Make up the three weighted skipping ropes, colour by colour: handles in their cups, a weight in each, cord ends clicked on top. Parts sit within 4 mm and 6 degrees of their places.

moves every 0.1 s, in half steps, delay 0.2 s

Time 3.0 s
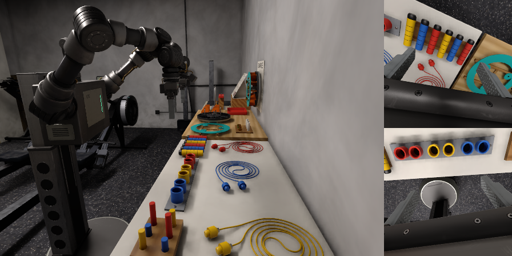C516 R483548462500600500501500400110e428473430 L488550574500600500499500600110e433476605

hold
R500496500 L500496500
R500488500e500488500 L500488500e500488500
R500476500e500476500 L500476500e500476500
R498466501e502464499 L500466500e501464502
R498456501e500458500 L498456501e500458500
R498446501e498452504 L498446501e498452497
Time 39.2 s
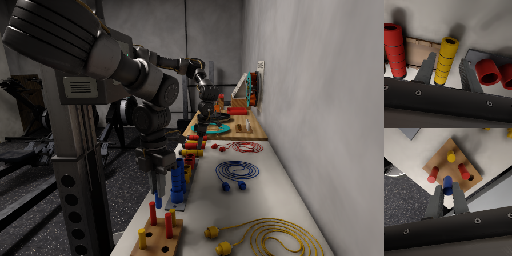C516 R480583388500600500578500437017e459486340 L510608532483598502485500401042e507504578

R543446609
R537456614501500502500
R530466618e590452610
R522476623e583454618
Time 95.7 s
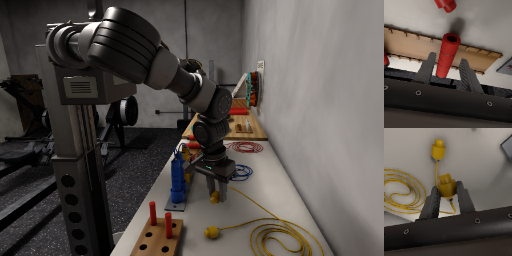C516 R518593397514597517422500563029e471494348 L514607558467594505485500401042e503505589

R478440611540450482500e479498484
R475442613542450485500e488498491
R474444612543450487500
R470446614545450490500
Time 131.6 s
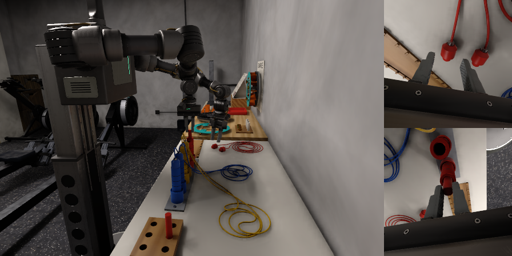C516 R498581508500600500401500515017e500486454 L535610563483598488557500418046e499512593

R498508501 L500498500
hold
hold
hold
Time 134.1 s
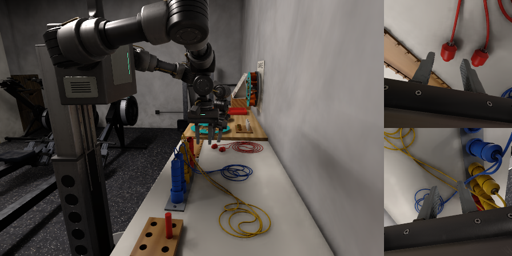C516 R511573438500600500401500515033e497474384 L535610563483598488557500418046e499512593

R472528366
R467530365
R462532368
R453536373e407538401
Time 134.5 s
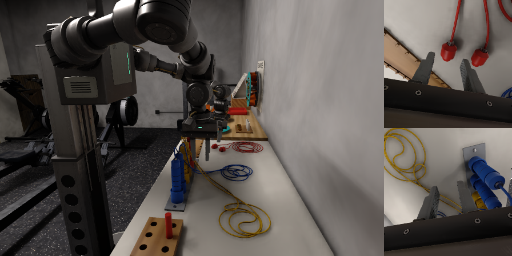C516 R506578411500600500401500515033e483478361 L535610563483598488557500418046e499512593

R443540380
R435542394e398546418
R433540423e411540440
R437536450e432530458
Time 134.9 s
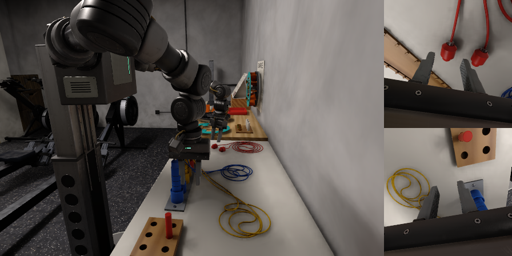C516 R496586386500600500401500515033e464485342 L535610563483598488557500418046e499512593

R450526478
R469514494
R487506501
hold
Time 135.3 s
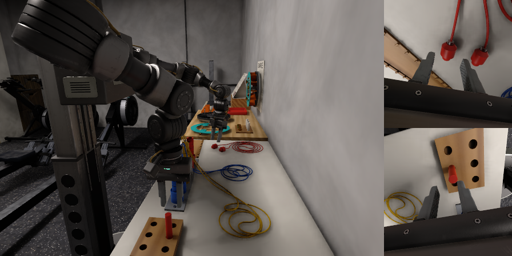C516 R484592377500600500401500515033e453490336 L535610563483598488557500418046e499512593

R500500500
hold
R500502500
R501518502
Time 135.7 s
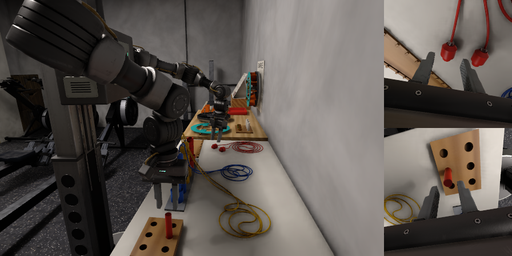C516 R483593377500600500401500515033e453490336 L535610563483598488557500418046e499512593

R501534502
R500540500
R500534500500500500467
R500520500
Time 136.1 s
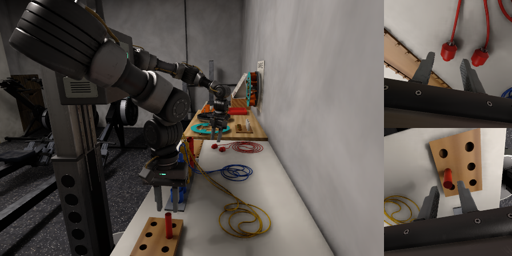C516 R484597377500600500401500515033e455493337 L535610563483598488557500418046e499512593

R500506500
hold
hold
hold
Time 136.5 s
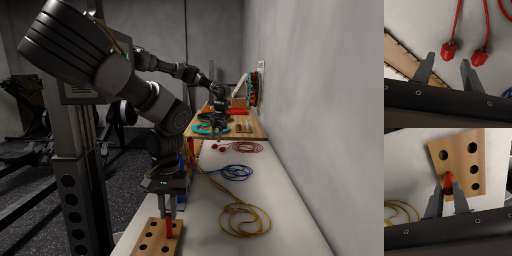C516 R484601377500600500401500515017e455494338 L535610563483598488557500418046e499512593

R500496500
R500482500
R500464500
R498446501
R505434504
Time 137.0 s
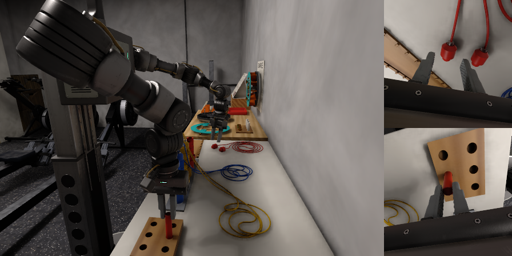C516 R484599377500600500401500515017e454493337 L535610563483598488557500418046e499512593

R532434512
R563440526e547460526
R581444558
R579444586500502500500
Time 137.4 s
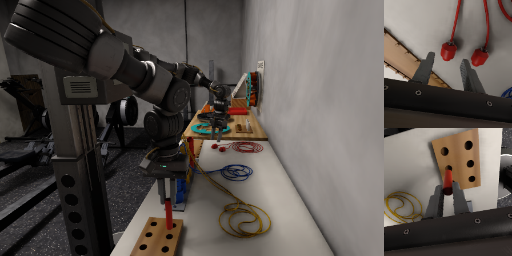C516 R487586378500600500401500515017e457486338 L535610563483598488557500418046e499512593

R565446610500508500500
R550448621500516500500
R539454630500526500500e591470595
R535458630499534498500e583470598
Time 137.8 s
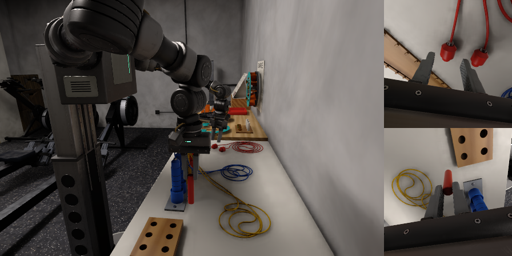C516 R502576396500600500402500519017e476480352 L535610563483598488557500418046e499512593

R529462633501538497500e577466611
R523464634502540499500e567456614
R514468634500540500500e560460622
R511468636500540500500
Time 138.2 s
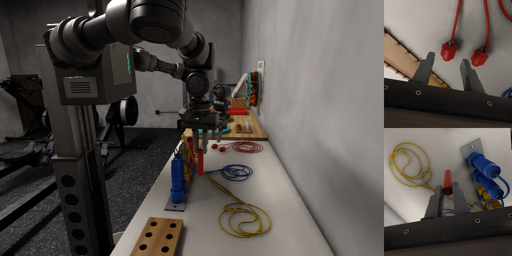C516 R509568422500600500409501541017e492473374 L535610563483598488557500418046e499512593

R505472638500540500500
R500476638502540499500e532474629
R494480639502540499500e522470637
R487480639500540500500
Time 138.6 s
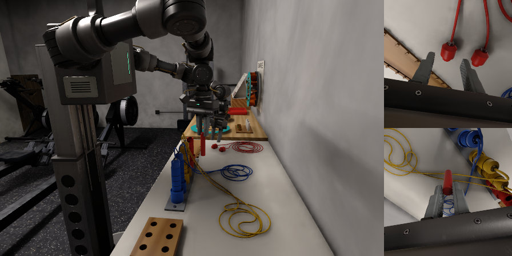C516 R511562450500600499423500564017e501468399 L535610563483598488557500418046e499512593

R472486638500540500500
R461494630502538499500
R451506608502536499500e492494608
R445512582502532499500e489494587
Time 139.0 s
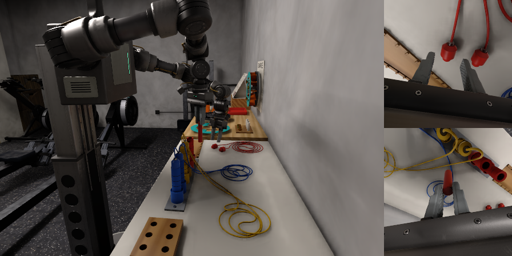C516 R508559477500600499444501583017e503467425 L535610563483598488557500418046e499512593

R451514547500524500500e492502555
R460512523500516500500
R480508505
R493502499
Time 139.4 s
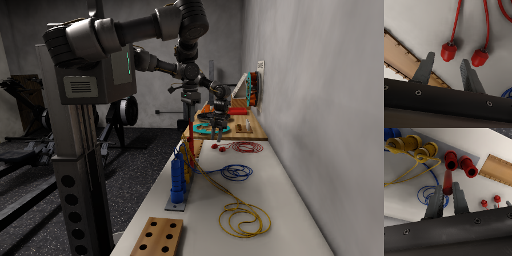C516 R498562493500600500461501592017e502467438 L535610563483598488557500418046e499512593

R499500498501500502500
hold
hold
R498506501
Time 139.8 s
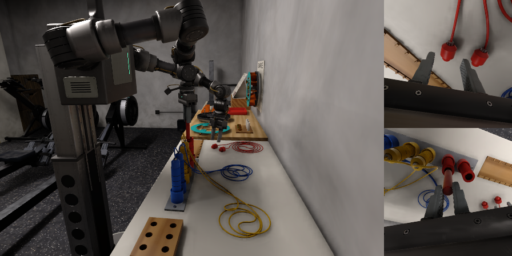C516 R496562493500600500464500593017e502467438 L535610563483598488557500418046e499512593

R500514500498500501500
R500526500
R500534500
R500542500
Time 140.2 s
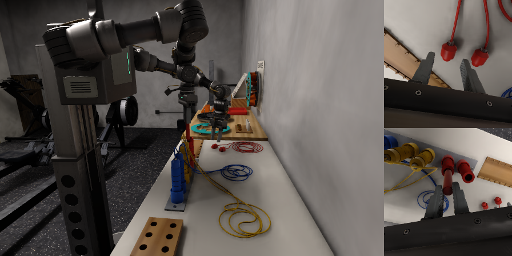C516 R496564493499600499463500593017e502470439 L535610563483598488557500418046e499512593

R500546500
R499550498
R499550498
R500550500
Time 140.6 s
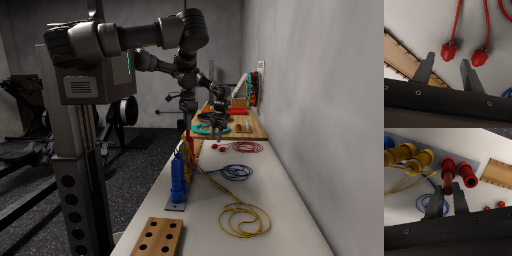C516 R496573493499600499464501593017e503477440 L535610563483598488557500418046e499512593

R498548501
R498536501
R499524498
R500510500
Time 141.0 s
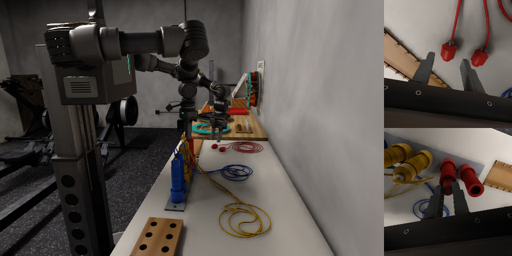C516 R496583493499600499463501593017e503484441 L535610563483598488557500418046e499512593

hold
hold
hold
L500522500500498500500
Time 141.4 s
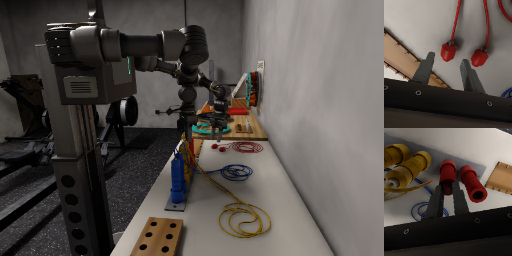C516 R496586493499600499463500593017e503485442 L535610563483598488557500418046e499512593

L500544500
L497554499502498499500
R502500499500500500516 L500544500502498499460
L500526500500500500460
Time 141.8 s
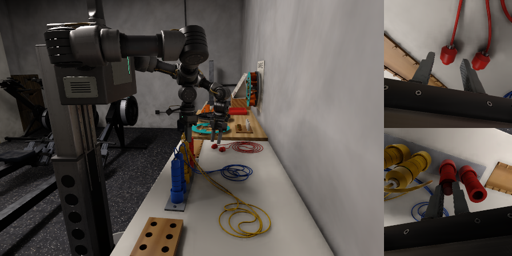C516 R496585493499600499463500593017e503485442 L535615563483598487558500419046e499516590

L500510500500500500460
hold
hold
L500500500500500500460
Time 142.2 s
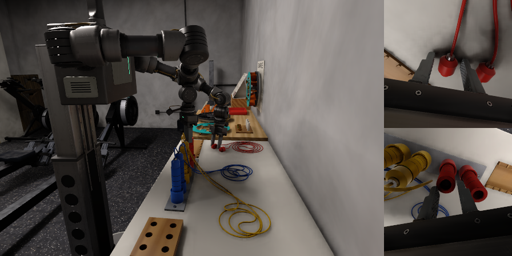C516 R496585493499600499463500593033e503485441 L535620563483598488559500419046e499518588

L500500500500500500470
hold
R497496499 L499496498
R499478498 L499484498
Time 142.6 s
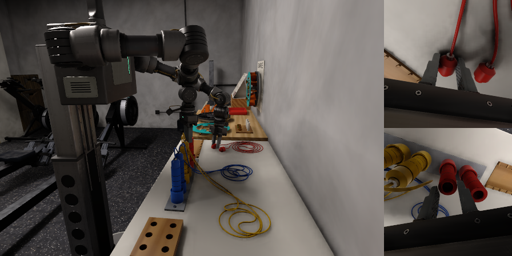C516 R496585493499600499463500593033e503485441 L535620563483598488559500419029e499518588

R498456497 L499468498499500498500
R497434483 L494456485499506489500
R494422465e503434457 L487448468497514479500
R489420432e503430429 L480442449495526466500
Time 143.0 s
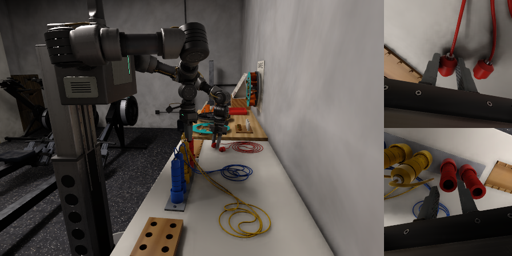C516 R496580493499600499464500593033e503480439 L535616562484598488558500419029e498515593

R484424408e500434408 L476440438491532457500
R483434390500500500500e495440390 L473440428491536452500
R484442383 L471440425492536449500
R482452379500500500500 L472442422492536449500
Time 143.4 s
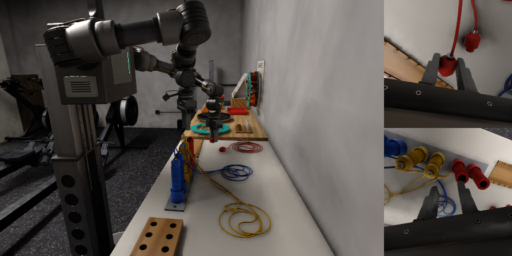C516 R494564478500600499463500593033e503466422 L531605552506599485541484410029e491510606

R482460379 L470444423490536450500
R484474387 L468444424490536450500e473510525
R487486404 L467444422492536449500
R490500434 L464444421492536449500
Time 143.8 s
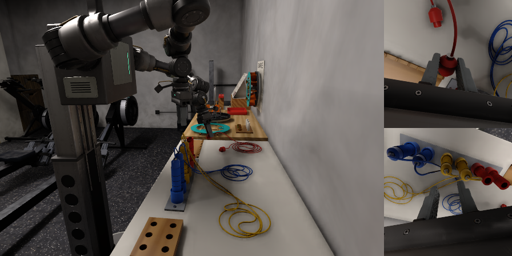C516 R490555455500600500464500593033e498459398 L526593537535590475509470405029e486511613

R493510460 L463444420492536449500
R497510483 L463446422490536450500
R500506496500500500500 L462448425490536450500
L463448427490536450500
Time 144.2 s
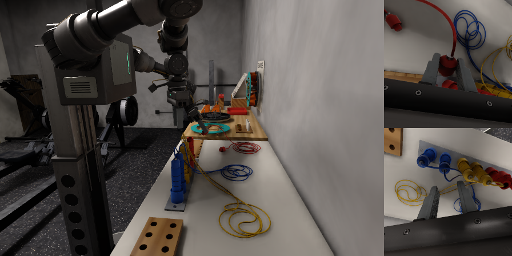C516 R488555442500600500464500593033e495461388 L518582521555573459474468409029e478520616

L460448426492534449500
L457450423492534449500e431600475
L453452421491534448500e439590466
L453458430491534448500
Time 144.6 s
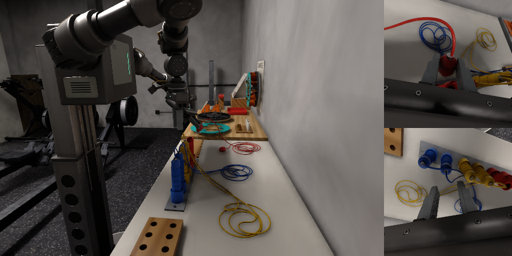C516 R488556442500600500464500593033e495461388 L510572507563551441444476420029e465539615

L454468439492530454500
L459484456494524465500
L469496474495516475500
L481502488497510486500
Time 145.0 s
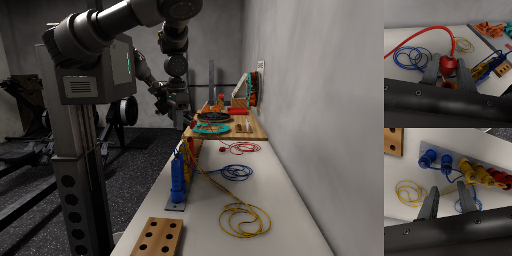C516 R488556442500600500464500593033e496461388 L500564493561527425424494436029e456550610

hold
hold
hold
hold
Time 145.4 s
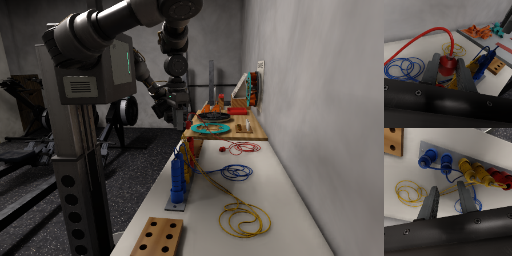C516 R488556442500600500464500593033e496461388 L497564491558521421420500440029e454552610

hold
hold
hold
hold
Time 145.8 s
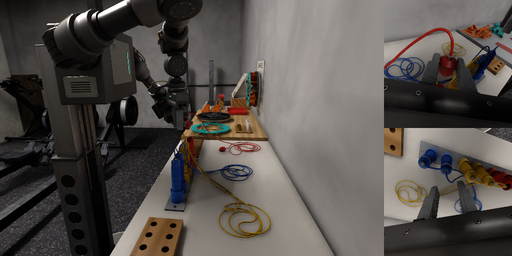C516 R488556442500600500464500593033e496461388 L497564491558521421420500440029e454552610

hold
hold
hold
hold
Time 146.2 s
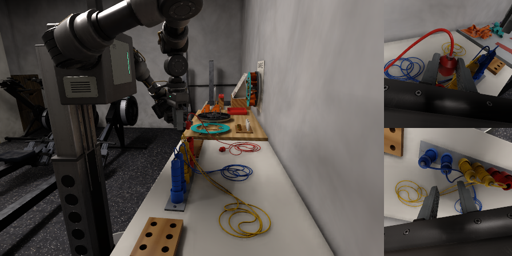C516 R488556442500600500464500593033e496461388 L497565491558521421420500440029e454552610

hold
hold
hold
hold
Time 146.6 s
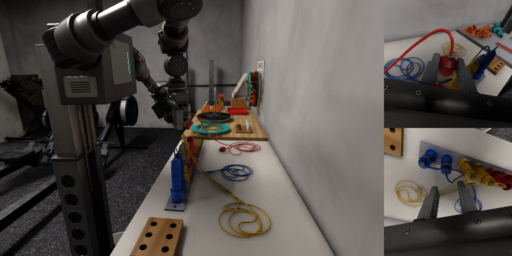C516 R488556442500600500464500593033e496461388 L497564491558521421420500440029e454552610

hold
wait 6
L500524500
L501548502
L501568502
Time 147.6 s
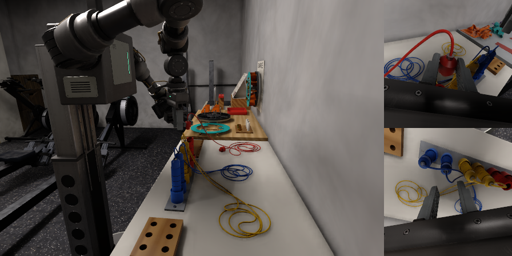C516 R488556442500600500464500593033e496461388 L497565491558521421420500440029e454552610

L498568501
L498554501
L498536501
L500522500
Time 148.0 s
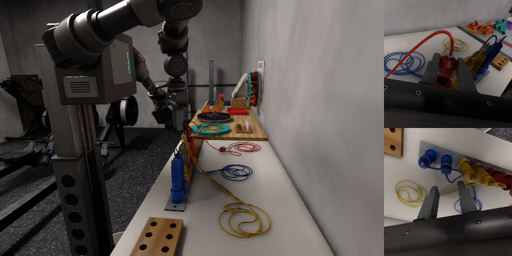C516 R488556442500600500464500593033e496461388 L497577491558521421420500441029e450555608

L499520498
L500522500
R500500500 L500528500e504504495
L500530500
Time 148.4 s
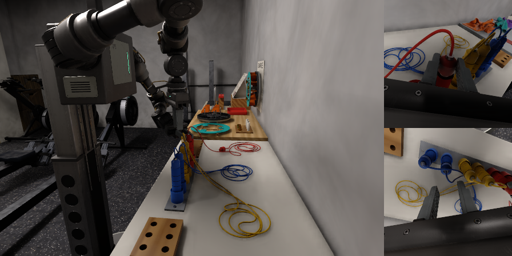C516 R488556442500600500464500593033e496461388 L497581491558520421420500440029e449556607

L500532500
L499532503
hold
hold
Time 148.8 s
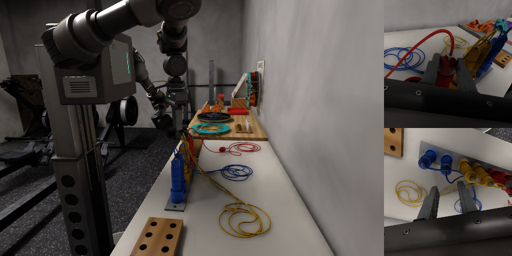C516 R488555442500600500464500593033e496461388 L497583491559518421420500440029e450556607

hold
L500514500
L500504500506500503500
L501494502
L501486502504500500500
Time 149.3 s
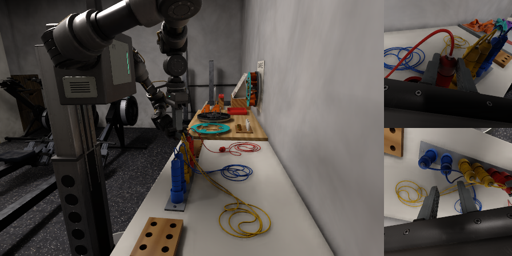C516 R488556442500600500464500593033e496461388 L497583491559519421420500440029e450556607

L501484502503500498500
hold
hold
R500500500
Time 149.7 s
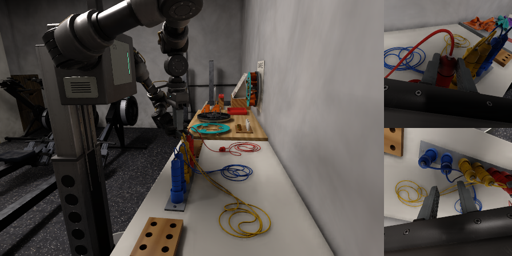C516 R488555442500600500464500593033e496461388 L497581491558521421420501441029e451556608

hold
L501502502
L499510503
L499514503502500499517
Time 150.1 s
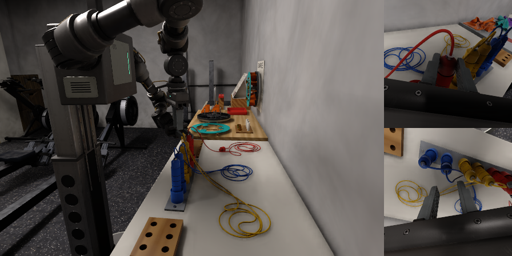C516 R488555442500600500464500593033e496461388 L498581491558521421420501441029e451555608

L500510500502500499500
L500504500
hold
hold
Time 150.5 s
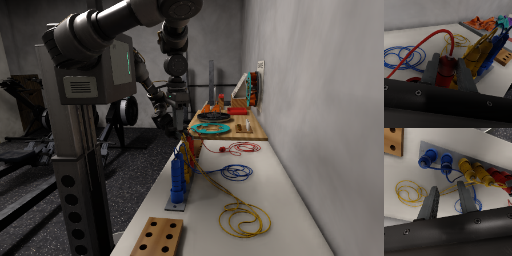C516 R488555442500600500464500593033e496461388 L498583491558520421420501441044e450556607

hold
L492498509
L479490528
L478480542500496504500
L489470545501490513500
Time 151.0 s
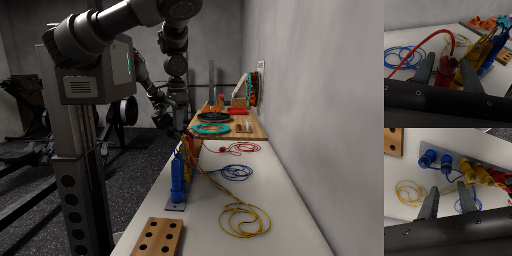C516 R488556442500600500464500593033e496461388 L497582493559521422420502441046e449555609

L516472548503482526500
L539484556506474538500
L556500562508468546500
L559514563507466549500e557442523
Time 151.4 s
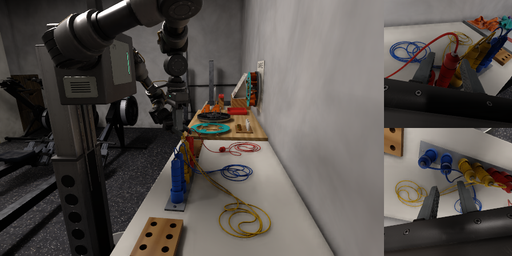C516 R488555442500600500464500593033e496461388 L496577502562529427425493434046e448548616

L559520559506466547500
L554524554507468544500
L551524549508472542500
L548526548507472540500
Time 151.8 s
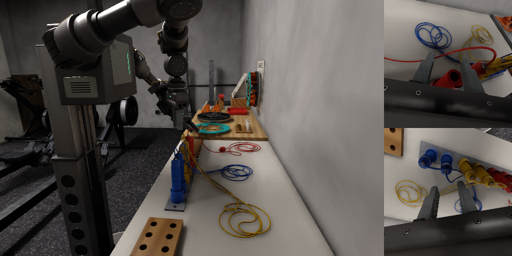C516 R488556442500600500464500593033e495461388 L508580514563553444448476418046e460536620

L546526545505472541500
L546530545506470543500
L550532548507470544500
L552536551508468546500
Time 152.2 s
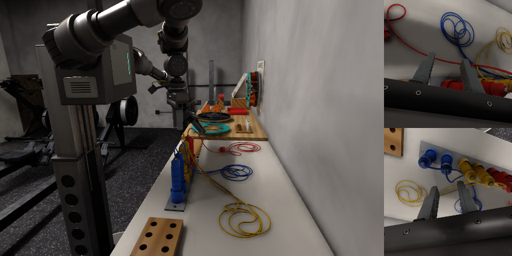C516 R488556442500600500464500593033e495461388 L517584522557569456469469410046e472525620

L553540553508464551500
L550540552509464552500
L549540550509464552500
L550542548508466551500
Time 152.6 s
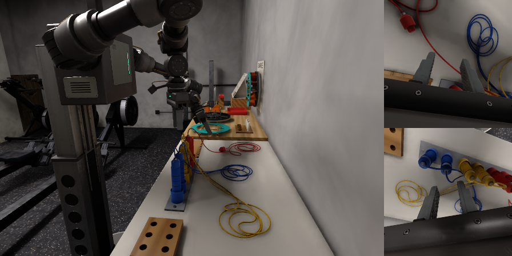C516 R488555442500600500464500593033e495461388 L529592534539588473504469405046e487513610

L549544546507466549500
L545546543507466549500
L541544539508466546500
L534540531508470542500
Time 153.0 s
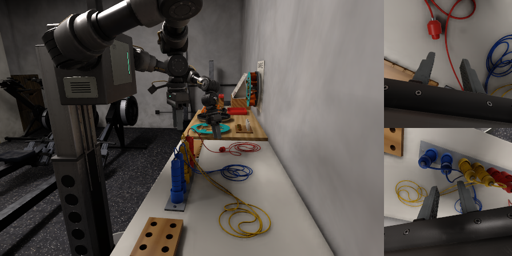C516 R488555442500600500464500593033e496461388 L539601543511598483535481408046e497512597

L524534521505476534500
L512526514504482523500
L505518509505488513500
hold
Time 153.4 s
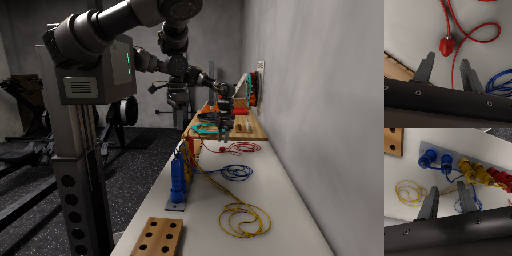C516 R489556442500600500464500593033e495461388 L545608548486598487555497417046e505514578

hold
hold
hold
L500524500499502498492
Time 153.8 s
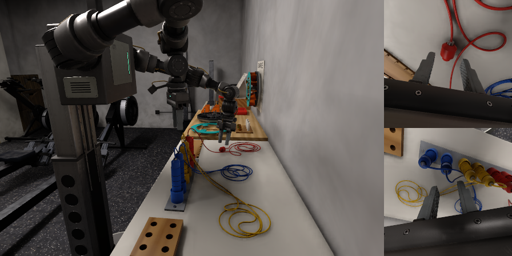C516 R488555442500600500464500593033e495461388 L545610549483598488558500419046e506515574

L500546500
L497556499
L502544499500500500460
L500526500
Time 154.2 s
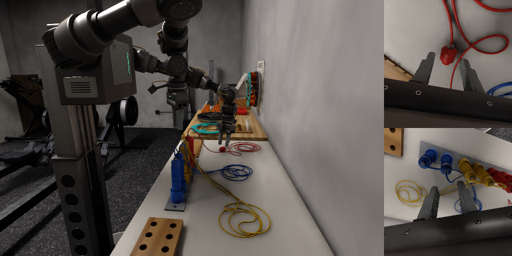C516 R488556442500600500464500593033e495461388 L545616549483598488558500418038e505519570

hold
hold
L501510502
L501496502
